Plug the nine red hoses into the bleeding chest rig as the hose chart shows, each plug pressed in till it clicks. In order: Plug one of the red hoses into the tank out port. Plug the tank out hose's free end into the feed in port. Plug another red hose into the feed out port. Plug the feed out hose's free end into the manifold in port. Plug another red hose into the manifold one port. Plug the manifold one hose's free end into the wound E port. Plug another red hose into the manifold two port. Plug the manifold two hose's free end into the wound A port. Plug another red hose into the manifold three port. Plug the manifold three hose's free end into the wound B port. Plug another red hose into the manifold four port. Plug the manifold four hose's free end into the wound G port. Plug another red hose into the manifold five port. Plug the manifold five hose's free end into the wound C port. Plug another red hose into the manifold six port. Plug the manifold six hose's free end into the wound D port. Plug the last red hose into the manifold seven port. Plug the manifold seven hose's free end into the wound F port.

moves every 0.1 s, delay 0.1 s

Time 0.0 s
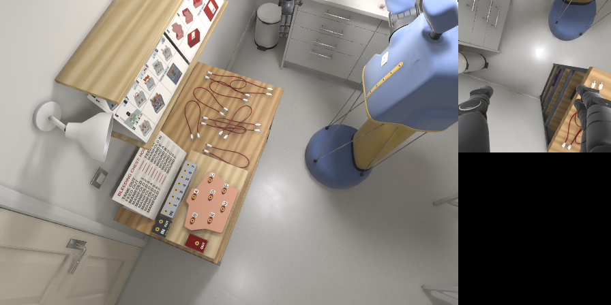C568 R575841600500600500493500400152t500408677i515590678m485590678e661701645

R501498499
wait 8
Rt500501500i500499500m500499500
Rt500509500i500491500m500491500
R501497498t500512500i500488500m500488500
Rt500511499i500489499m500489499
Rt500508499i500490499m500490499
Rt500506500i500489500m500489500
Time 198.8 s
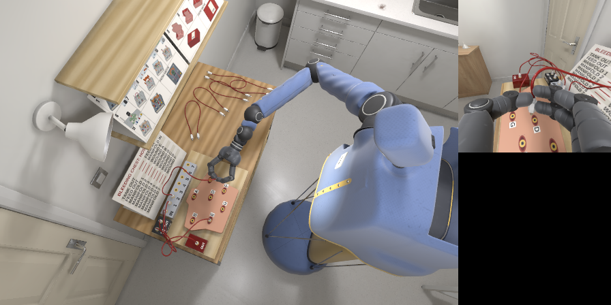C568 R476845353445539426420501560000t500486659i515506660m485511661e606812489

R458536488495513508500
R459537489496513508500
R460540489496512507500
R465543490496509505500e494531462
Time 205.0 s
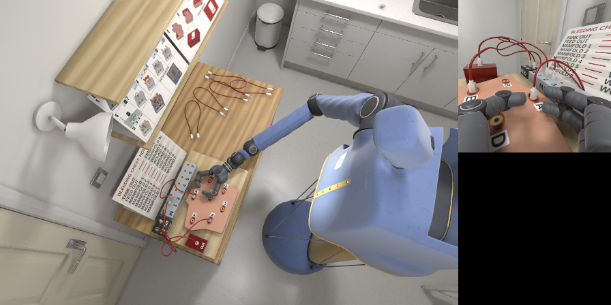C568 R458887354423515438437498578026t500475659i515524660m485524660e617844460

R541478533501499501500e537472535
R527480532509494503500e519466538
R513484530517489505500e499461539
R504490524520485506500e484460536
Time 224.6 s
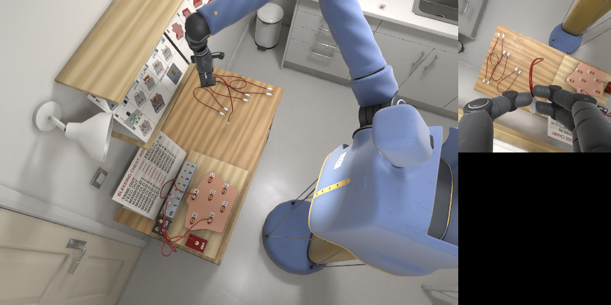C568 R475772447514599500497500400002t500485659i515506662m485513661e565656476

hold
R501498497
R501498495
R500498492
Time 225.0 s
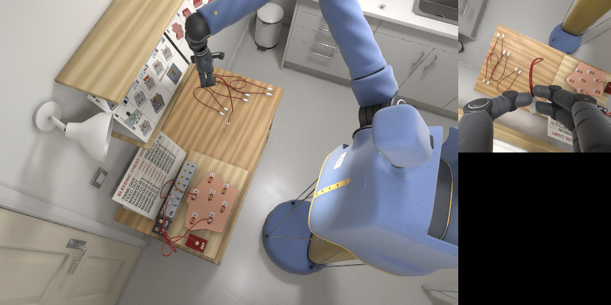C568 R475772446514599500497500400002t500485659i515506662m485513661e565656476

R500498488
R500496483500501500500
R499494479
R499492473
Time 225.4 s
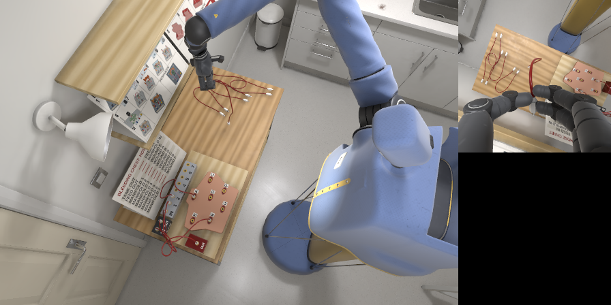C568 R474771441514599500497501400002t500485659i515506662m485513661e564656475

R498489468
R498486463501501501500e489489483
R498485459502501501500e491476472
R498485452503501502500e490477470
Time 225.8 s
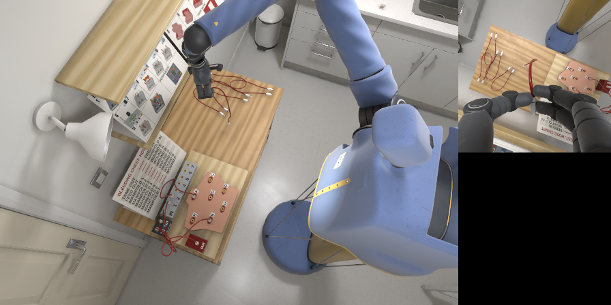C568 R473767427513599501496502400002t500485659i515506662m485513661e561653469

R497485446503502504500e488487477
R495488445502505505500e487495483
R494492445501508506500e486499486
R493497448499512506500t500509495i500492494m500491496e485504490
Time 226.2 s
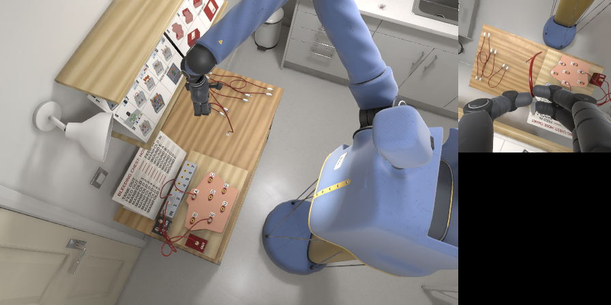C568 R471762405507600505490506401002t500485659i515506662m485513661e556645457

R493500450498515507500t500510495i500491494e485508494
R492505453496518506500t500511493i500490493m500489495e484514498
R492509457495520506500t500512493i500489493e483519501
R491515461494521505500t500513492i500489492m500488494e482523504
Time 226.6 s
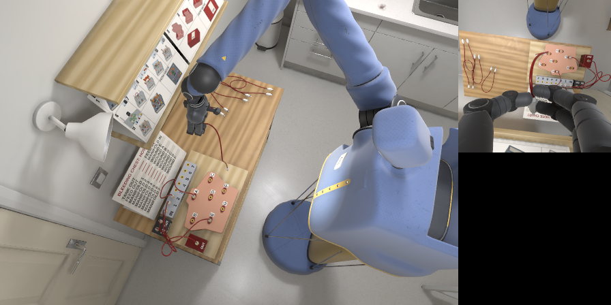C568 R467763384499600502466501406002t500485659i515505662m485513661e549647453

R490521465493522504500e480527505
R489526469493524503500e479531506
R488529473493524503500e477540510
R487531479493524502500e478543512
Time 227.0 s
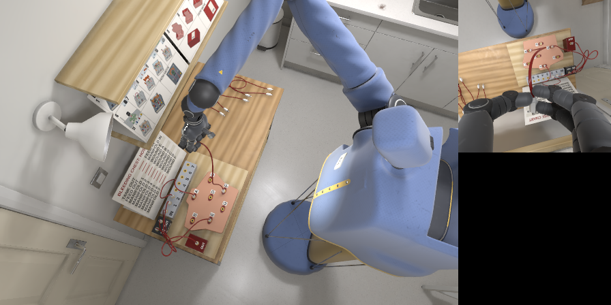C568 R462773369493600495436491424001t500485659i515505661m485513661e540657452

R486532483492525501500e481541510
R487531487492525501500
R488531490491524501500
R488530494490523501500
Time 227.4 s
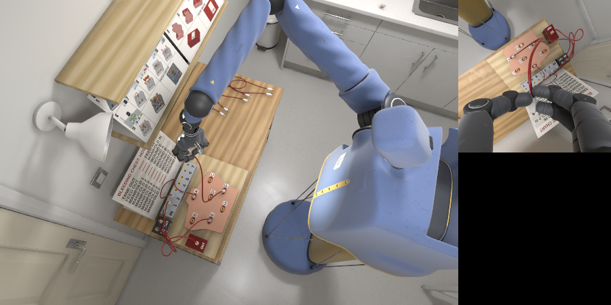C568 R457786362489599488415484450001t500485659i515505661m485513661e531673455

R487529496488523501500e499542523
R488528498486522502500e506544530
R488528500485521503500e511549535
R489527502483520504500e516553537
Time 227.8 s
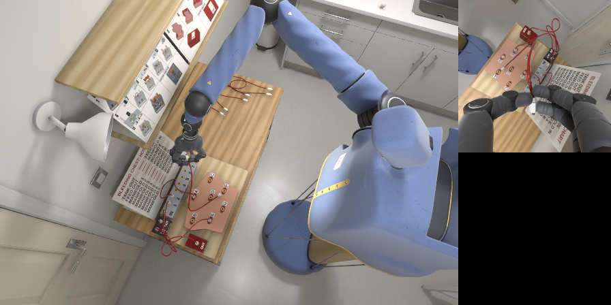C568 R450799360482595476404478485001t500485659i515505661m485513661e530690464

R490528503481519504500e521556538
R491528503480518503500
R492530504479518503500
R493532505478517502500
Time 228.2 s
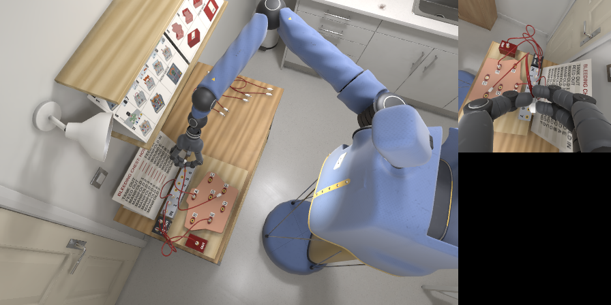C568 R445812361468584457406476524001t500485659i515505661m485513661e537712478

R494534506477515502500e536569531
R495537508476513502500e538566527
R496538509477511502500
R496541509478509503500
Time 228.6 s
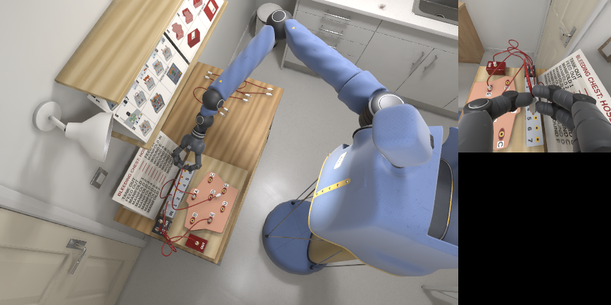C568 R441827363456567440414488550001t500485659i515505661m485513661e550739490

R496542510478507504500e536567509
R497546511479505505500e533565503
R496548510480503507500e528564496
R495552508482502509500e522566488
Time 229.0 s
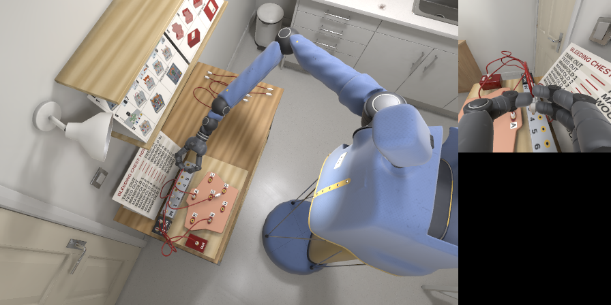C568 R439845367448544427419502559001t500485659i515505661m485513661e563766494

R493556505483502511500e515566480
R490554497487501510500e504560472
R485549486491501508500e493553465
R480539477495502505500e484542463
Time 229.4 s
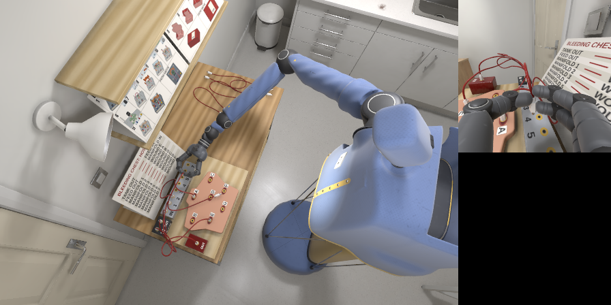C568 R434867367443520420419505558001t500485659i515505661m485513661e568792486

R478527470e479530466
R480514470500501501500e480519472
R485506476e484511479
R490501485e489505487
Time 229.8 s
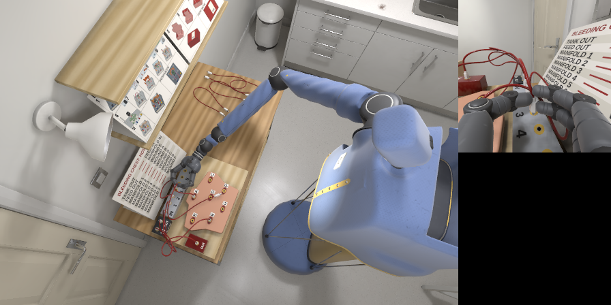C568 R425877355442516420419504559001t500485659i515505661m485513661e559805472

R495499492t500512493i500491493
R498499496t500508495i500493495m500491496
R500499498t500507497i500495496m500493497
hold
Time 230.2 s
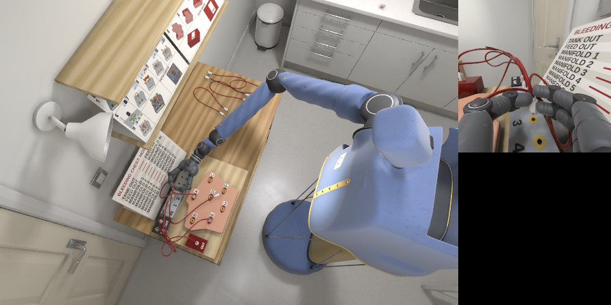C568 R422878352442516420420504559001t500485659i515505662m485513661e556806468

hold
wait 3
R500499500
hold
R500499500
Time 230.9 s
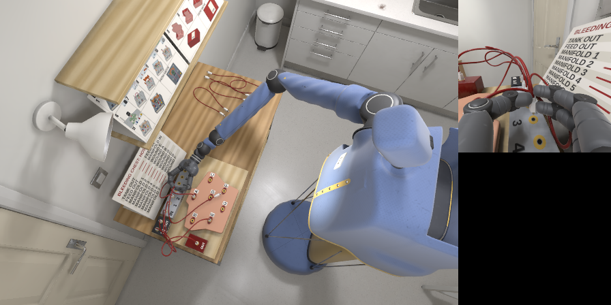C568 R422878352442516420420504560002t500485659i515506662m485513661e556806468

R500499499
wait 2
R502499500
R503499502
R503499503
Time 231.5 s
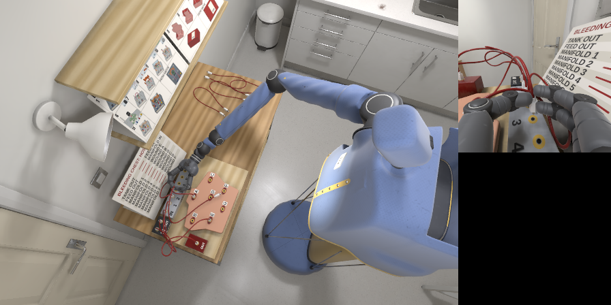C568 R422878352442516420420504560002t500485659i515506662m485513661e557806468

R503499503
R503500502
R503500501
R502500499
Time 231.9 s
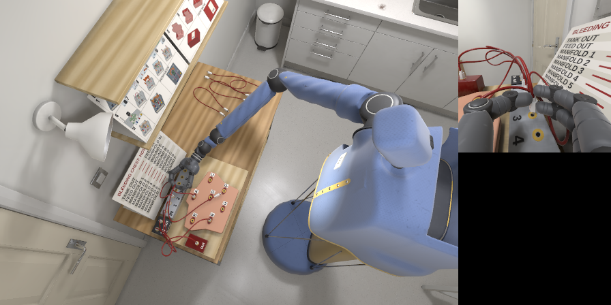C568 R423878354442516420420504560002t500485659i515506662m485513661e558806470

R500501497
R499502496
R499503496
R499503497
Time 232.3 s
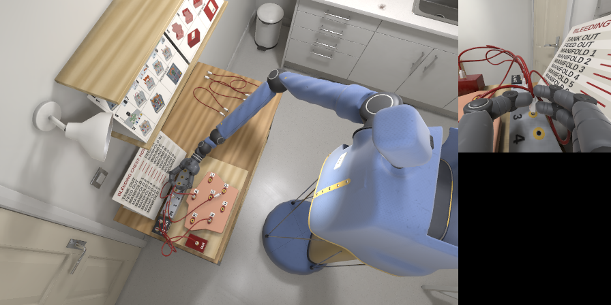C568 R423879354442516420420504559002t500485659i515506662m485513661e558807469

R498502497
R498502497
R499502497
R499503497
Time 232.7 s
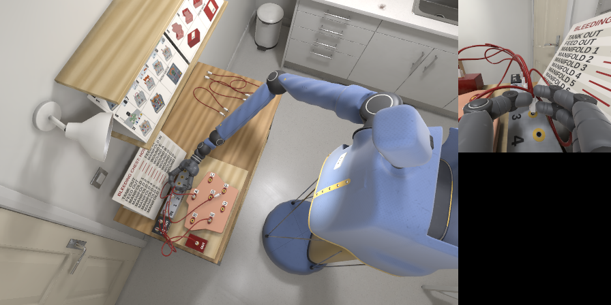C568 R422881353442516420420504559002t500485659i515506662m485513661e557808467

R501499499t500508496i500492495m500492497
hold
R500498499
hold
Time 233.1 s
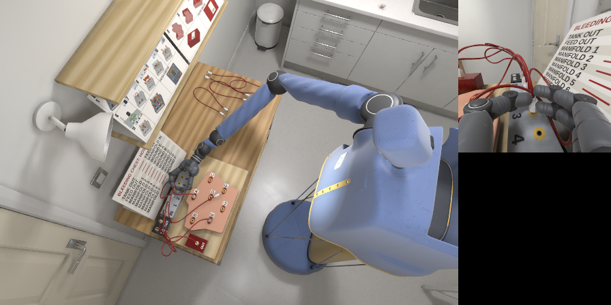C568 R423881353442516420420504560002t500485659i515506662m485513661e557808467

hold
hold
R500500499t500510494i500491493m500491495
R500503499501500500500t500511494i500490493m500490495
